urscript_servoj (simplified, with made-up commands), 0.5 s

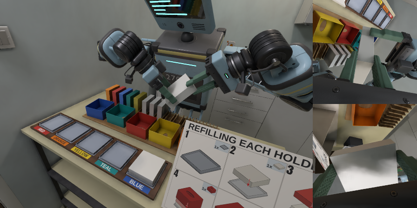R joints 123 13 -82 74 -47 77 121, 484 80 1118, -35 61 -71, -87 -50 0, 110. L joints 110 51 -57 99 123 -80 73, 494 159 1160, 0 -77 -64, 35 -60 72, 28. Torso joints 418. Base. Camera 948 252 1339, -78 -38 -49, -47 88 5
right: servoj([2.1545, 0.2271, -1.4278, 1.2831, -0.8246, 1.3465, 2.1127])
right: rq_move(0)
left: servoj([1.9203, 0.8915, -0.9945, 1.7278, 2.1469, -1.3891, 1.2759])
left: rq_move(191)
set_torso([0.418])
set_base([0.000, 0.000, 0.0000])

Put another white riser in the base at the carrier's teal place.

right: servoj([2.1539, 0.2269, -1.4277, 1.2813, -0.8245, 1.3481, 2.1114])
right: rq_move(15)
left: servoj([1.9208, 0.8918, -0.9948, 1.7287, 2.1455, -1.3882, 1.2773])
left: rq_move(156)
set_base([0.000, 0.000, 0.0001])
